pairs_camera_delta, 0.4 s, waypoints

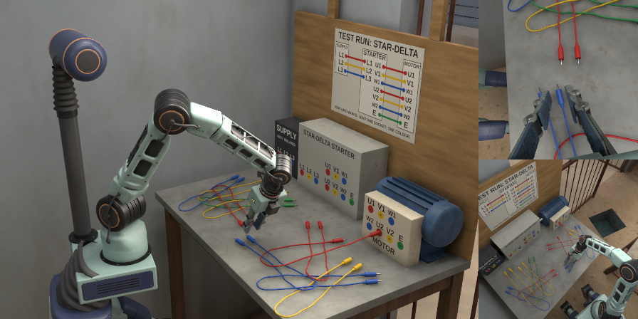R 42 206 1816, -25 64 73, 85 -21 48, 29. Base. Camera 949, -1 -92 -38

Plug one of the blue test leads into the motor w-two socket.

position x=+3 y=+32 z=+10 rotation rx=-0.6 ry=+0.2 rz=-0.5 | base forward=+0 left=+1 turn_left=+0.0
